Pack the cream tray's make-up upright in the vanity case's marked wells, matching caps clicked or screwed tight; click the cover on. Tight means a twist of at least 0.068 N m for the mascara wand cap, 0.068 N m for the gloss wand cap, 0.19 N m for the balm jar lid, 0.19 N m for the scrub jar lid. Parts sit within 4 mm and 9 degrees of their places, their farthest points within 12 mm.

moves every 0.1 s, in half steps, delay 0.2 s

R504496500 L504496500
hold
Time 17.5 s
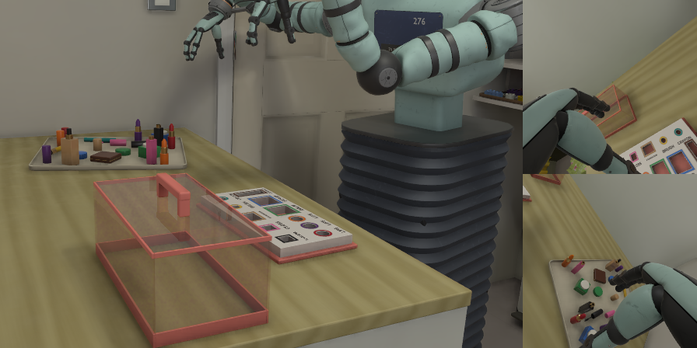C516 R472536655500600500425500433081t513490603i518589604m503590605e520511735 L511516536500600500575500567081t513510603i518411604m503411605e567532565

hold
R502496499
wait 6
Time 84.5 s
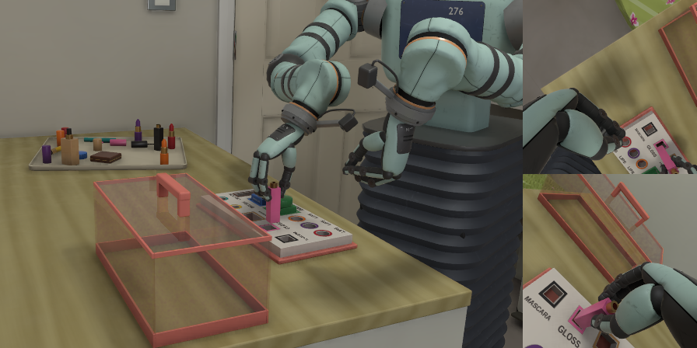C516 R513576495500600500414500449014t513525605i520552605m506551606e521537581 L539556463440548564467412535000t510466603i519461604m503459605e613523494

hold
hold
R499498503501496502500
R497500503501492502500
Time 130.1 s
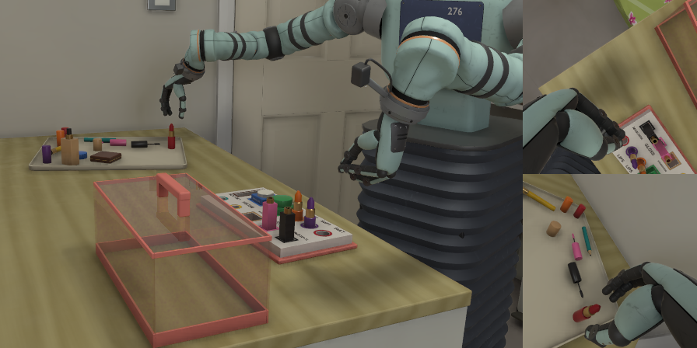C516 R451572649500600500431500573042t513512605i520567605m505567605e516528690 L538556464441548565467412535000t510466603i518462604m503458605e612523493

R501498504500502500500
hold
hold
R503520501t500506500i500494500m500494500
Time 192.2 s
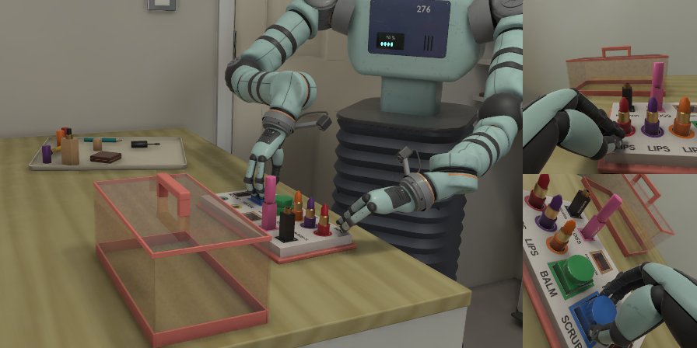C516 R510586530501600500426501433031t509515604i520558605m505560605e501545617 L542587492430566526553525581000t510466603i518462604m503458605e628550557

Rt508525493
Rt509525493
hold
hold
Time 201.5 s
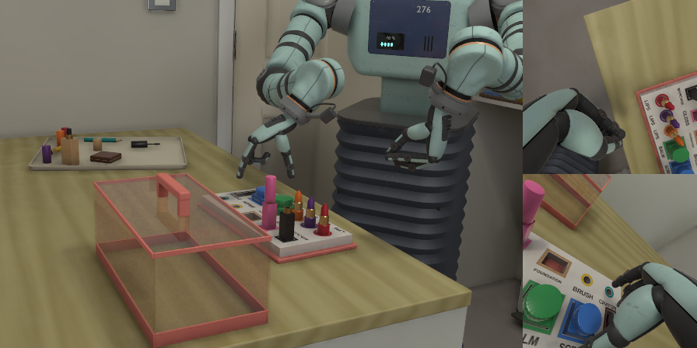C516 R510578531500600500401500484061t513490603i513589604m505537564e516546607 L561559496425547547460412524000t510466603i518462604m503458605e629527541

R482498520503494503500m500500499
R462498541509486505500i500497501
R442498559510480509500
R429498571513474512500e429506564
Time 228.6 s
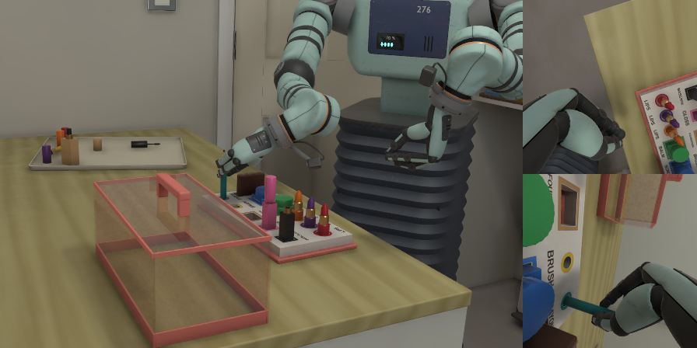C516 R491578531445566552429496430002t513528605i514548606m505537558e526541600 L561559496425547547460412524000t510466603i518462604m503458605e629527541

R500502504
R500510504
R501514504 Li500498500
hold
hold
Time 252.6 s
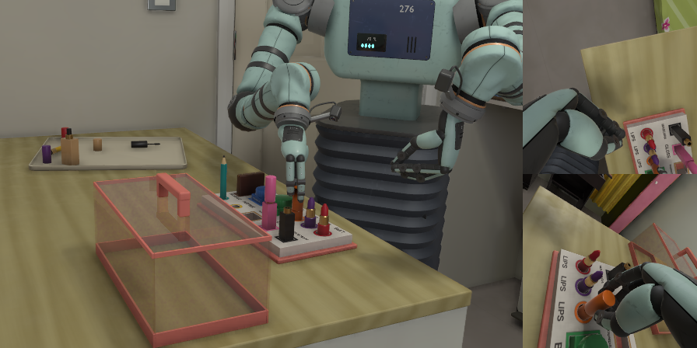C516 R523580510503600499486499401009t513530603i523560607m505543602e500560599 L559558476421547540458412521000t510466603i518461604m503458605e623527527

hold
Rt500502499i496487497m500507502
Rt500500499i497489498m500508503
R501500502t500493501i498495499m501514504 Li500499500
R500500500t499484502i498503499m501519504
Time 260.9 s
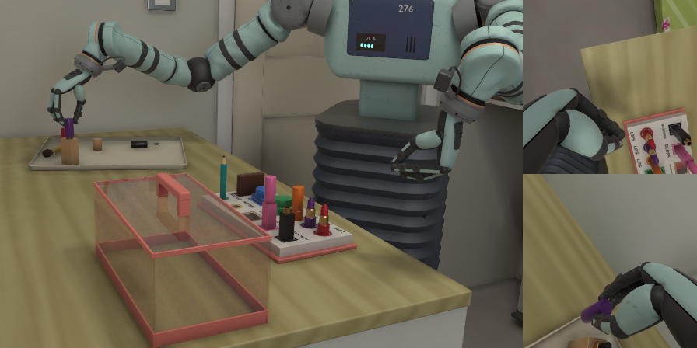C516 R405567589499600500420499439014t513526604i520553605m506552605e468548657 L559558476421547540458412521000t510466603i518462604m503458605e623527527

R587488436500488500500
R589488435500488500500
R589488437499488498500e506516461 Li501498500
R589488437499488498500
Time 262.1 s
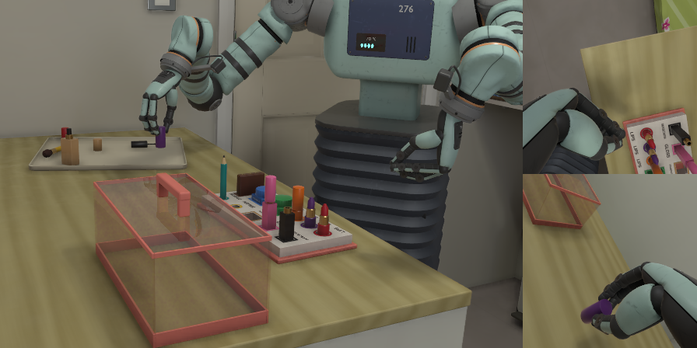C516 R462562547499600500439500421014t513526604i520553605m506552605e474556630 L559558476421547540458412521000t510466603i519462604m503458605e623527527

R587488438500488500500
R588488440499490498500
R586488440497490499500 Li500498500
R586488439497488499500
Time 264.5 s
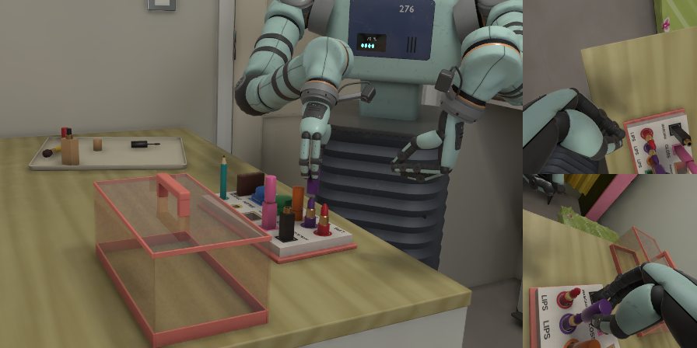C516 R529568499499600500465500407014t513525604i520553605m506552605e504548584 L559558476421547540458412521000t510466603i518462604m503458605e623527527

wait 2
R499500503497500499500
R498502501496500495500
R498506501
R499512503
R499524503e491500504
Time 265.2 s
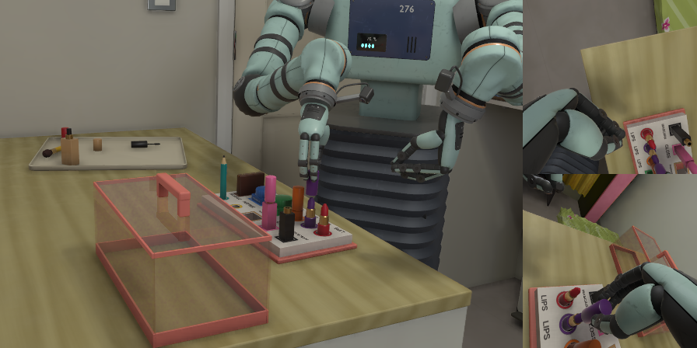C516 R529568499502600498464499407014t513525604i520553605m506552605e504549585 L559558476421547540458412521000t510466603i518461604m503458605e623527527

R501532502
R501526502
R499518503
R500512504
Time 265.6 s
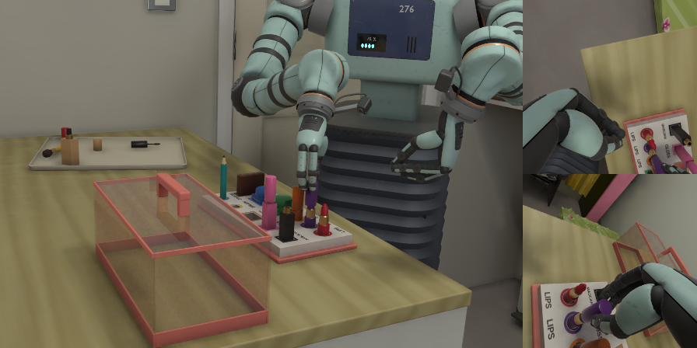C516 R529575499502600498464499407014t513525604i520553605m506552605e503550586 L559558476421547540458412521000t510466603i518461604m503458605e623528527

R501508504
R501504502
hold
Li500499500
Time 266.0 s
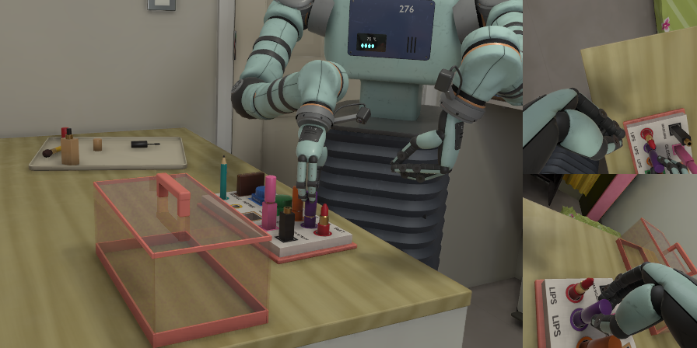C516 R529578499502600498464499407014t513525604i520553605m506552605e503551587 L559558476421547540458412521000t510466603i518461604m503458605e623528527

hold
Rt500506499i500496499
Rt501514496i499493498m499495498
Rt502523491i498488496m499491496
Rt502524490i498487495m499489495
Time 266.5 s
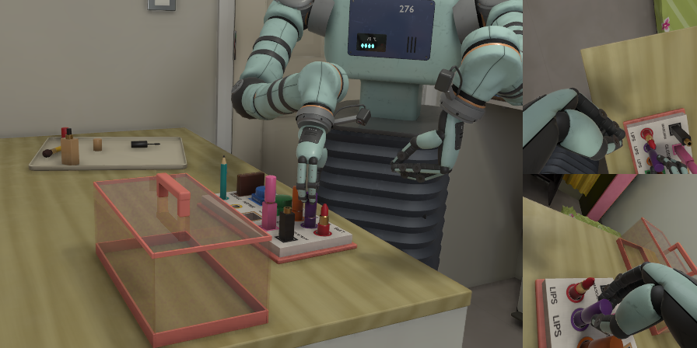C516 R529578499502600498464499407013t513526604i520553605m505552604e503551587 L559558476421547540458412521000t510466603i518462604m503458605e623528527

R499500503i498486495
R499502503
R501504502t504525489i497485494m500488495
R501510502t504528487i496484494m500487494
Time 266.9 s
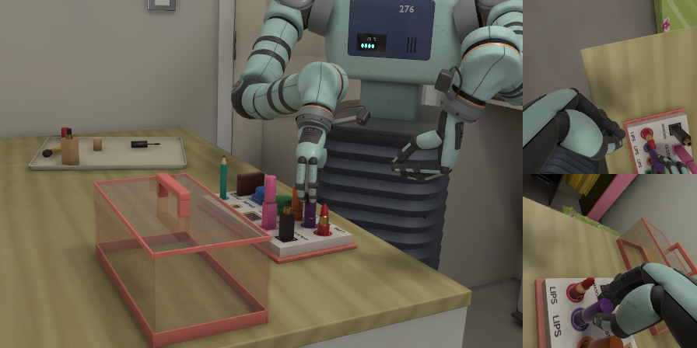C516 R529578499502600498465499407011t512528604i521552605m505551604e503551587 L559558476421547540458412521000t510466603i518462604m503458605e623528527

R499516503t505531485i496482493m500485493
R499520503t505532483i497481492
R501524502
R501524502t505533482i496483493m498484492
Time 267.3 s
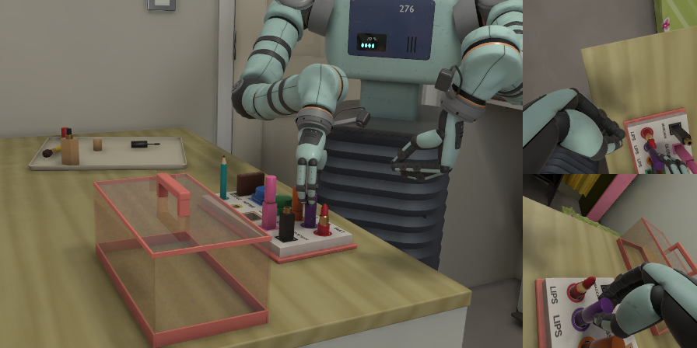C516 R529579499501600497465498407011t513528604i521552605m506551604e503551587 L559558477421547540458412521000t510466603i518462604m503458605e623527527

hold
R501522502
hold
R501518504t504530485i498483494m497486494
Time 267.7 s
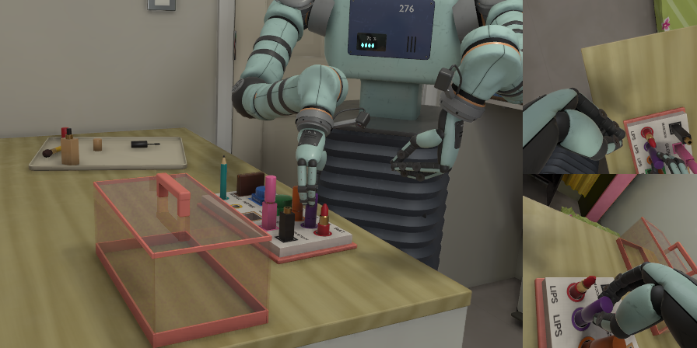C516 R529579499501600497465498407012t513528604i519553605m508551604e503551587 L559558477421547540458412521000t510466603i518462604m503458605e623527527

R501504504t503524490i499487496m497489496
R501490502t502519493i499489497m498491497 Li501498500
R501484502t503515495i498491497m499492497
R501480504t503512496i498492497m499493497
Rt502511497i499493498m499494498
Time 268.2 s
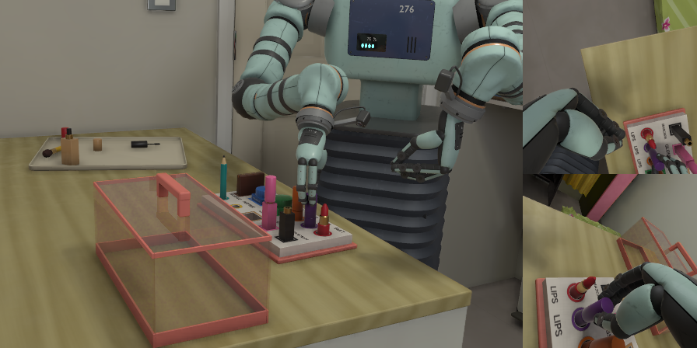C516 R529578499501600498465499407012t512528604i520553606m506552605e503551587 L559559476421547540458412520000t510466603i518462604m503458605e623527527

R500490504t502510497m499496498
Rt501509497i499494498
hold
Rt501508498m500497499
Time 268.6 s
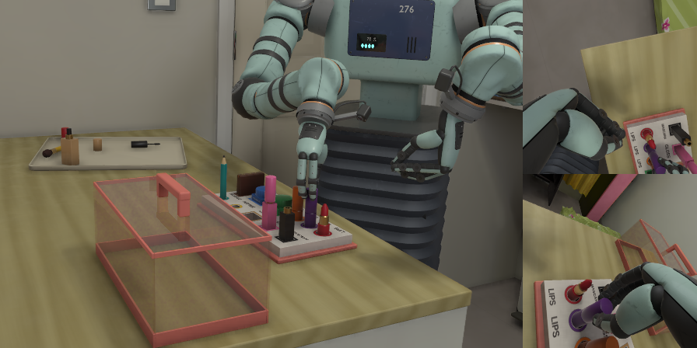C516 R529576499502600498465499407012t512527604i521553605m505551605e503551587 L559558476421547540458412521000t510466603i519462604m503458605e623528527

R501498502i499495499 Li500498500
Rt501508498m501498499
R501498502
R501498502
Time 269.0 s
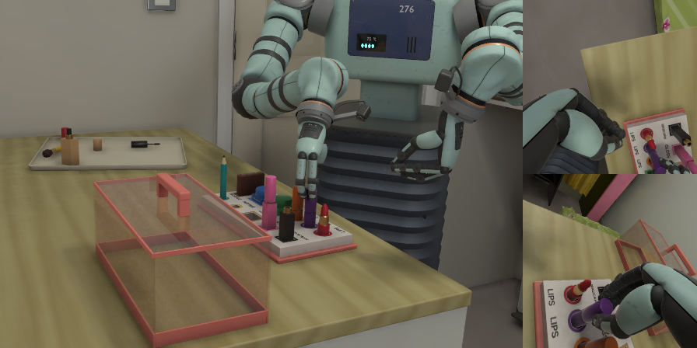C516 R529576499502600498465499407013t512527604i520553605m505551605e503551587 L559558476421547540458412521000t510466603i518462604m503458605e623528527

hold
hold
R501506502
R501512502
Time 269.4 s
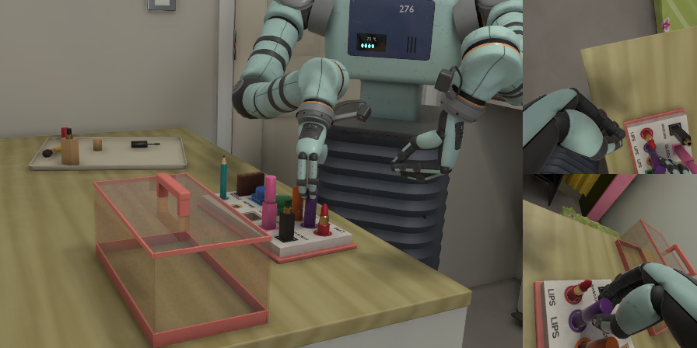C516 R529576499502600498464499407013t512527604i520553606m506552605e503551586 L559558476421547540458412521000t510466603i518462604m503458605e623528527

R500508504
hold
hold
R501498502
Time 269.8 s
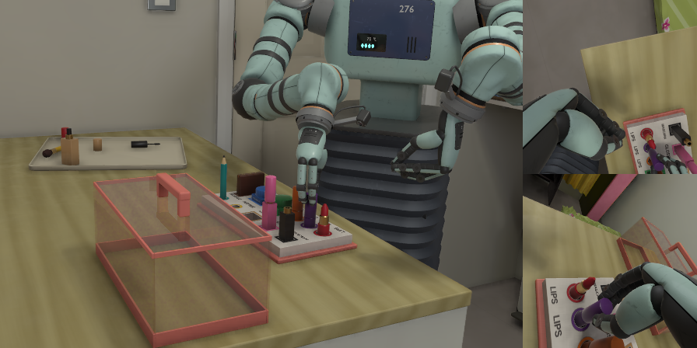C516 R529578499502600498464499407013t512527604i520553606m506552605e503551587 L559558476421547540458412521000t510466603i518462604m503458605e623528527

Rt500506499i499496499m500498500
R501496502t500502500i500499500m500499500
Rt500499500i500501500m500501500
R501496502t500499500i500501500
R501494502t500498500i500502500m500502500
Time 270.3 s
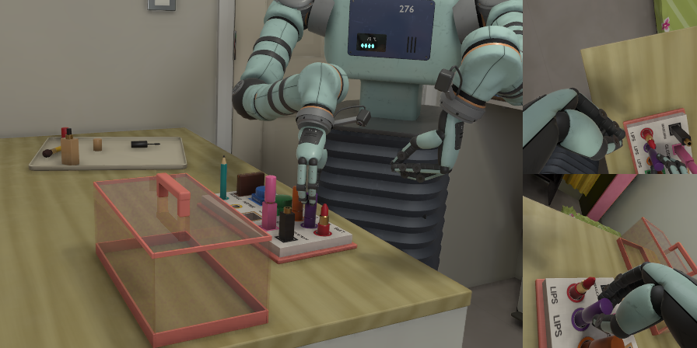C516 R529578499502600498464499407014t512526605i520554606m506552605e503551587 L559558476421547540458412521000t510466603i518462604m503458605e623528527

Rt500498500i500503500m500503500
R499494503t500494500i500506500m500506500
R499494503t501489500i500510500m500511500
R500490504t501489500i500510499m500511500
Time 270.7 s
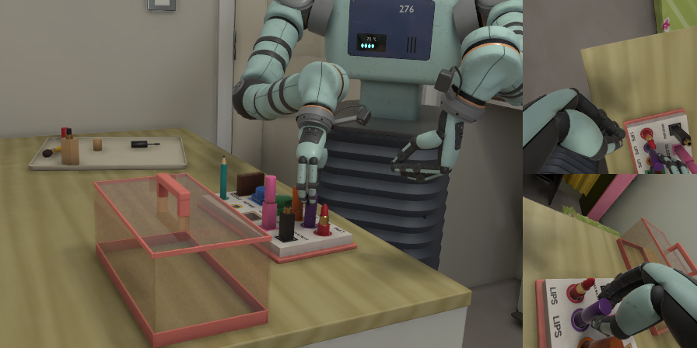C516 R529578499502600498465499407019t512524605i520557606m506555605e503551587 L559558476421547540458412521000t510466603i518462604m503458605e623528527

R500472504
R493458509i500503500
R467462537500508500500e477506518
R440476566500516500500e463522542
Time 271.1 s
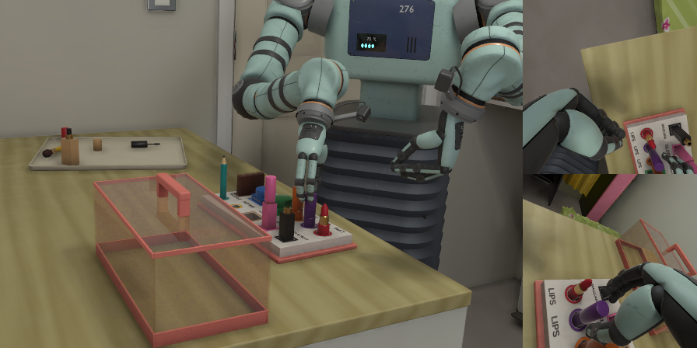C516 R528574499502600498464499407041t513513605i520567605m506566605e503550586 L559558476421547540458412521000t510466603i518462604m503458605e623528527

R428488580500518500500
R425494583501520502500
R425496583503520501500
R425496583503520501500
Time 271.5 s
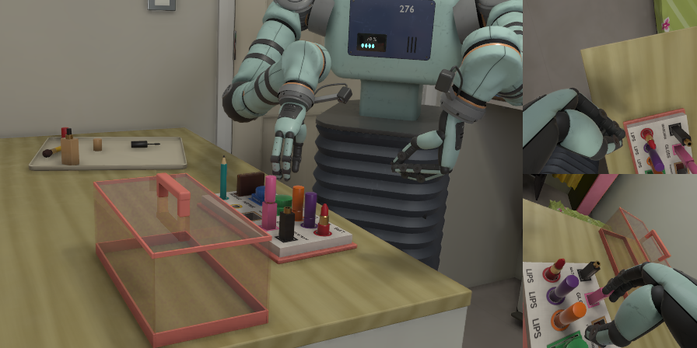C516 R516569513502600497454498411042t513512605i521567606m506567605e495557598 L559558476421547540458412521000t510466603i518461604m503458605e623527527

R425498583503520501500e470520566
R424498581502520499500
R424498581503522501500
R425496583503522501500
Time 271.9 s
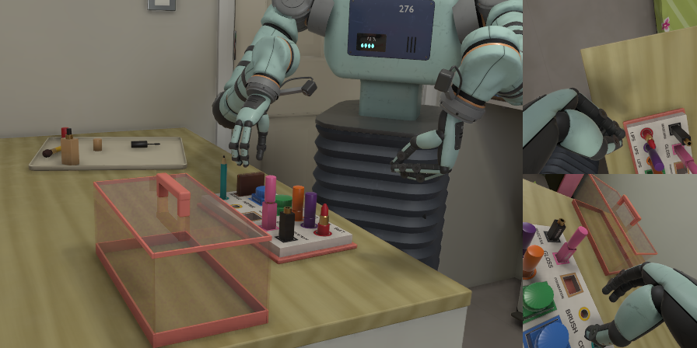C516 R499569530501600498442499419042t513512605i521567606m506567605e488562614 L559558476421547540458412521000t510466603i518461604m503458605e623528527

R425496583503520501500e476504572
R427496582501520502500e473498573
R427498582501520502500
R425498583502520499500 Li500499500
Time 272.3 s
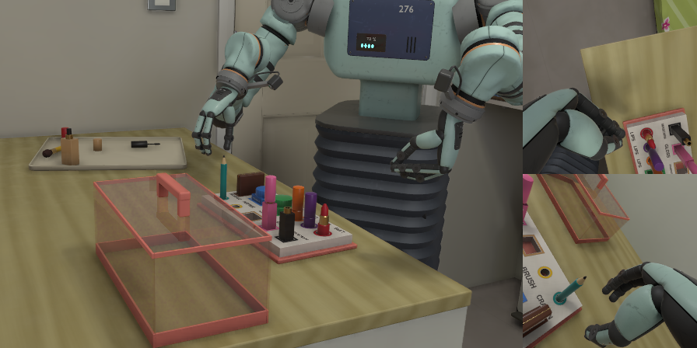C516 R482569548501600498430499429042t513512605i521567606m506567605e483564630 L559558476421547540458412521000t510466603i518461604m503458605e623527527

R425496583502520499500
R427496582503520501500
R429496582503520501500
R428496580501520502500
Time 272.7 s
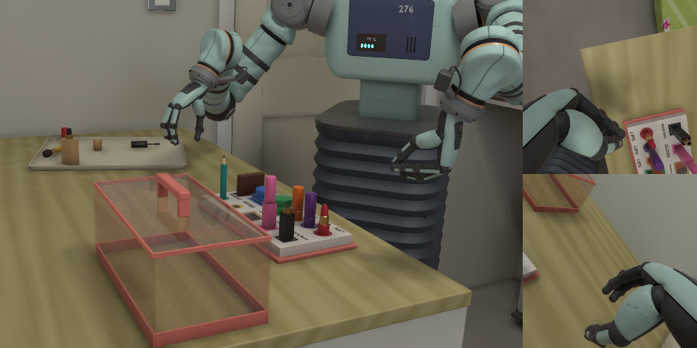C516 R465568566501600498420500440042t513512605i521567606m506567605e480562647 L559558476421547540458412521000t510466603i518462604m503458605e623527527

R426496580501520502500
R426494580503520501500
R429494582503520501500
R429496582501520502500
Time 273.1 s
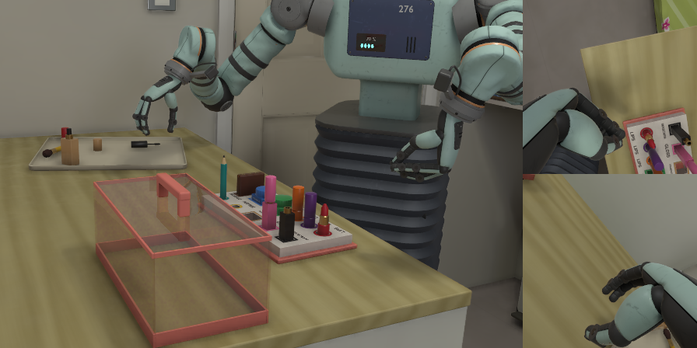C516 R448568583501600499412500452042t513512605i521567606m506567605e479558662 L559558476421547540458412521000t510466603i518462604m503458605e623527527

R428496580501520502500
R428494580501520502500
R428494580501520502500
R430496579501520502500
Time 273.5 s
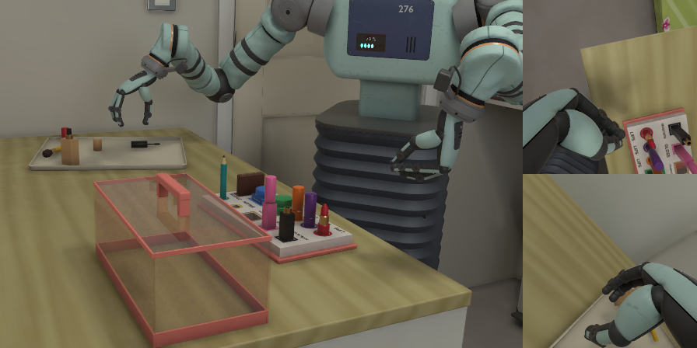C516 R431568601501600499406500466042t513512605i521567606m506567605e480554672 L559558476421547540458412521000t510466603i518462604m503458605e623527527

R430496579503520501500
R428496580503520501500
R429496582501520502500
R431494581501520502500
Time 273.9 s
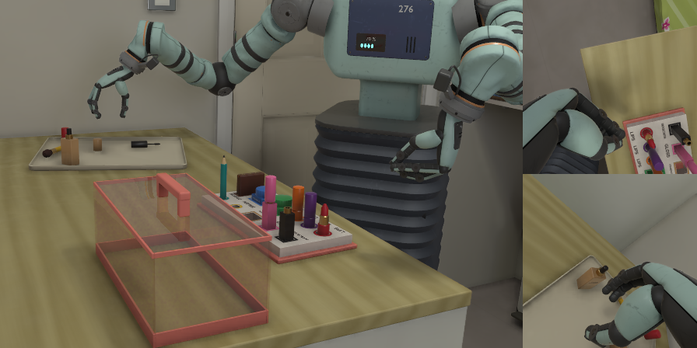C516 R415567618501600499402500481042t513512605i521567606m506567605e480551678 L559558476421547540458412521000t510466603i518462604m503458605e623527527

R430494579501520502500
R428496580503520501500
R428496580503520501500
R430498579501520502500
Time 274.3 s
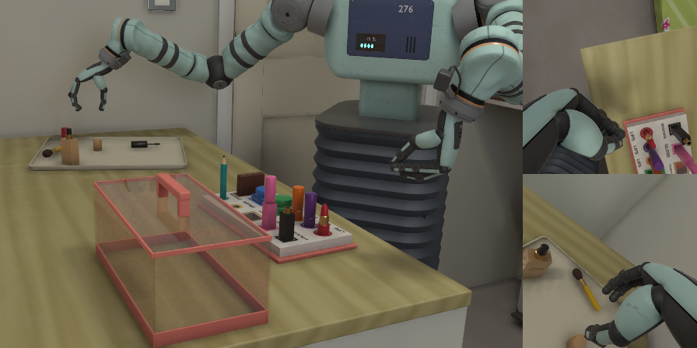C516 R398567636500600499400500496042t513512605i521567606m506567605e477546680 L559558476421547540458412521000t510466603i518462604m503458605e623527527

R433506576501518502500
R438518567501516502500 Li501498500
R460534546503512501500
R483542522503506501500
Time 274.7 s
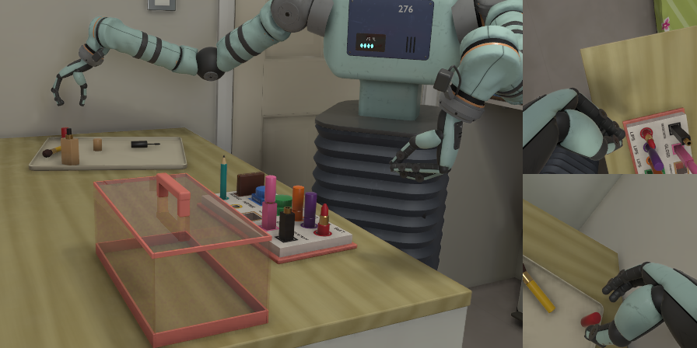C516 R382568652501600499400501510043t513512605i521567606m506567605e471541678 L559558476421547540458412521000t510466603i518462604m503458605e623527527

R496528506
hold
hold
Li500498500
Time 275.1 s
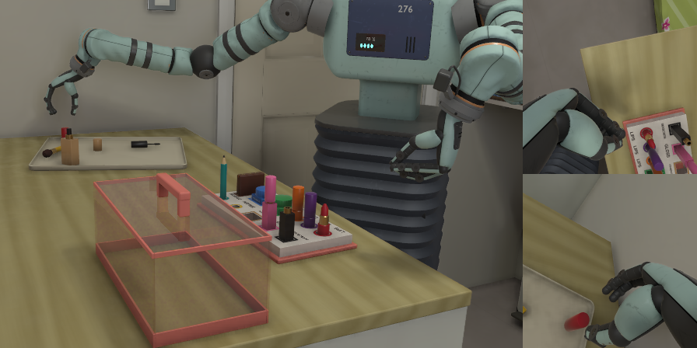C516 R377575657501600500401501514043t513512605i521567606m506567605e471541676 L559558476421547540458412521000t510466603i519462604m503458605e623527527

hold
hold
R504496499
R504494499
hold
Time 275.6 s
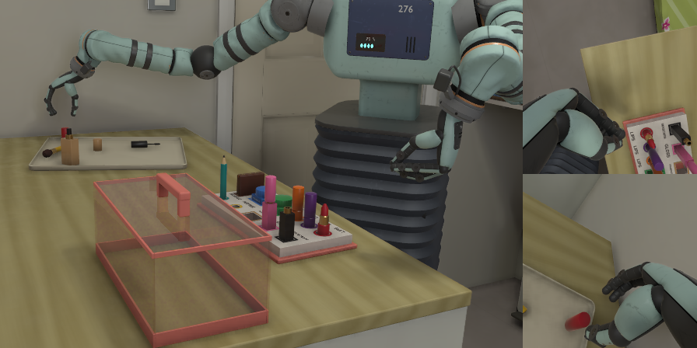C516 R378575657500600500401500514043t513512605i521567606m506567605e471541676 L559558476421547540458412521000t510466603i518462604m503458605e623527527

hold
hold
R505514502t500507500i499494500m500495500
R505534502t500512500i499488500m500489500
R505544502t500513500i500487500m500488500
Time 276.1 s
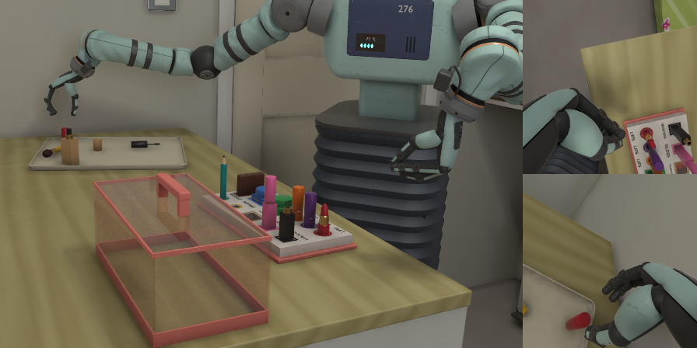C516 R378576657500600500401500514042t513512605i520567606m506567605e471542676 L559558476421547540458412521000t510466603i518462604m503458605e623527527

R505544502t500503500i500496500m500497500
R505532502498502501500t500505499i500496499m499498499
R503518501t500501500i500496500m500498500
R502506499t500503500i500496500m500495500
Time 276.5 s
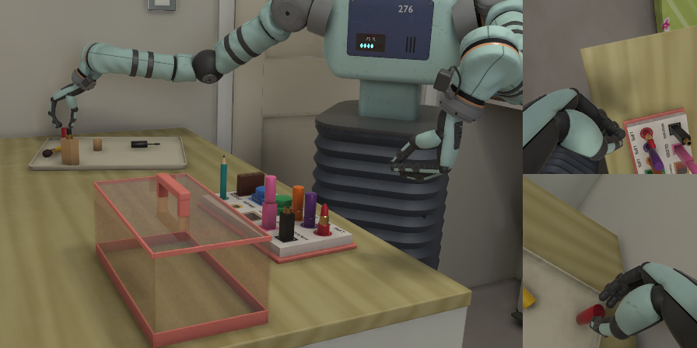C516 R378586657500600500401500514021t513523605i520556606m506557605e473545675 L559558476421547540458412521000t510466603i518462604m503458605e623527527

Rt500503500
Rt500502499i500498499m500500499
Rt500505498i499498499m500500499
R503494501
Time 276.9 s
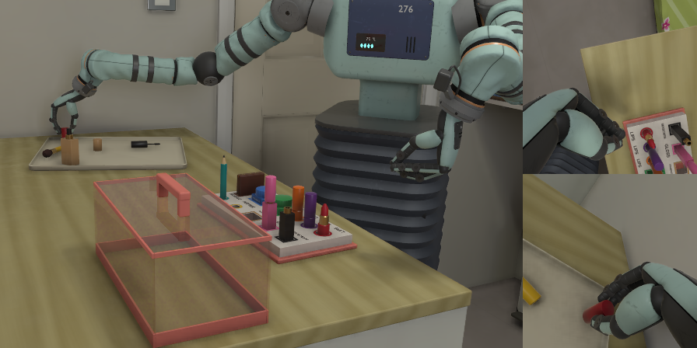C516 R378588657500600500401500515016t513525605i520553606m506553605e473545675 L559558476421547540458412521000t510466603i518462604m503458605e623527527

R507472497500498500500t501506499i499496499m500497500
R516452487500496500500t501504500i500496499
R540456461500490500500
R563472435500484500500t500505499
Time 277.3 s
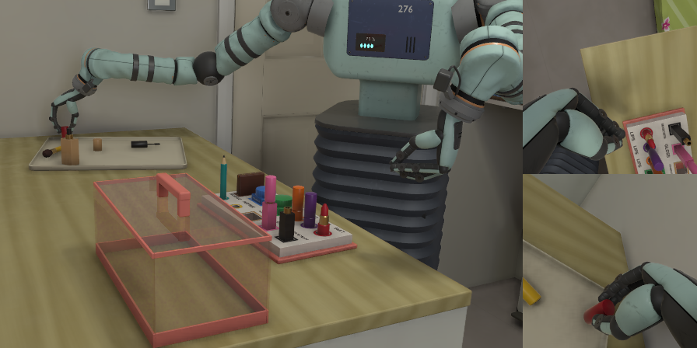C516 R379584656500600500401500514015t513526604i520552605m506554605e473545676 L559558476421547540458412521000t510466603i518462604m503458605e623527527

R573482422500480500500t500507498
R576484421500480500500i499496499m499497499
R576486421499480498500t501507498
R576486419499480498500
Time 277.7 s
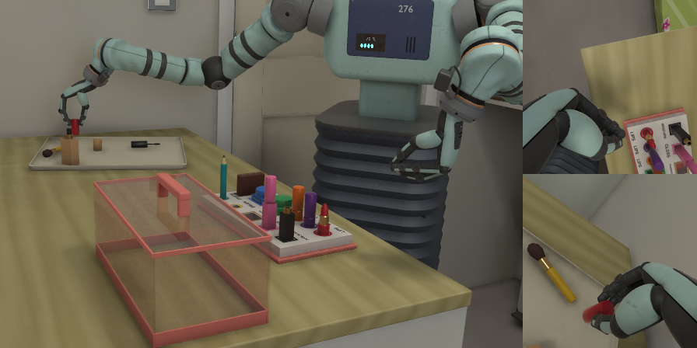C516 R392579642499600500400499502014t512526604i520552605m506553605e480551679 L559558476421547540458412521000t510466603i518462604m503458605e623527527

R576484419499480498500
R576484419497480499500
R576484419497480499500
R576486421499480498500
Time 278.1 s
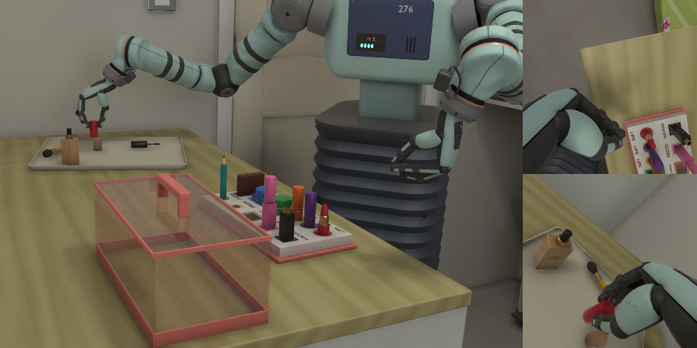C516 R409576624499600501401499487014t513526604i520552605m505553605e484555677 L559558476421547540458412521000t510466603i518461604m503458605e623527527

R575486421499480498500
R576484419499480498500
R576484419499480498500
R576484419499480498500
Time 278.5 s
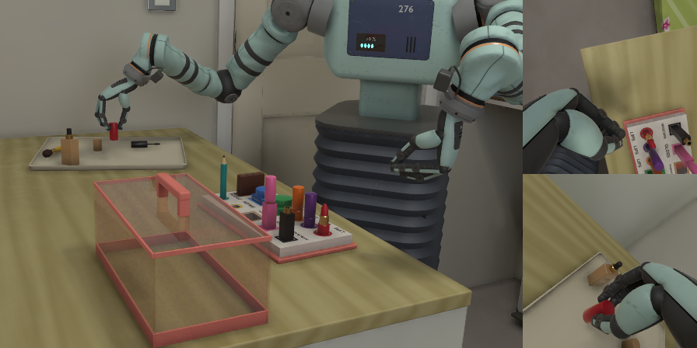C516 R425573607499600500404499472014t513526604i520552605m505553605e484558672 L559558476421547540458412521000t510466603i518461604m503458605e623527527

R576484419499480498500
R576484419499480498500 Li500499500
R575484421499480498500
R575484421499480498500
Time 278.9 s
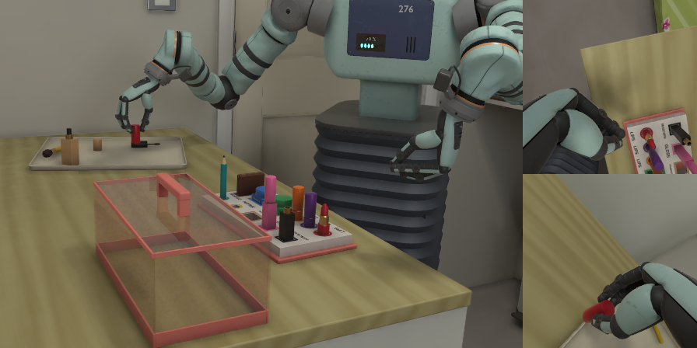C516 R442570589500600500409500458014t513526604i520552605m505553605e482561661 L559558476421547540458412521000t510466603i518461604m503458605e623527527

R575484421500480500500
R575484421498480501500
R575484421497480499500
R575484421499480498500
